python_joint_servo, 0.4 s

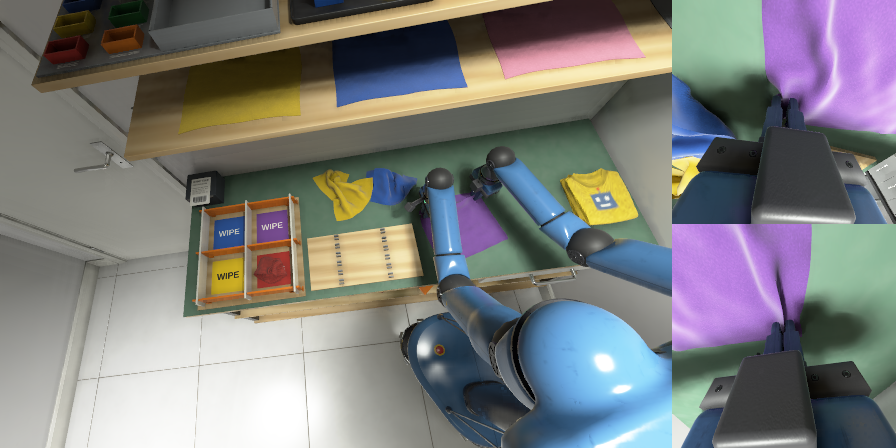R joints -23 33 62 0 -95 -85, 584 -1 14, 0 0 -100, 95 31 0, 7. L joints -4 18 85 0 -104 -77, 544 185 14, 0 0 -100, -99 -15 0, 11. Torso joints 647. Base. Camera 112 444 1044, 39 6 -92, -11 -99 -11
right.servo_j([-0.400, 0.576, 1.077, 0.004, -1.652, -1.487])
right.gripper.move(0.007)
left.servo_j([-0.067, 0.319, 1.488, -0.002, -1.807, -1.351])
left.gripper.move(0.011)
torso.move(0.647)
base.move(0.000, 0.000, 0.000)

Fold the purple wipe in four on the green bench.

right.servo_j([-0.393, 0.576, 1.079, 0.004, -1.659, -1.494])
left.servo_j([-0.069, 0.325, 1.486, -0.003, -1.814, -1.350])
left.gripper.move(0.006)
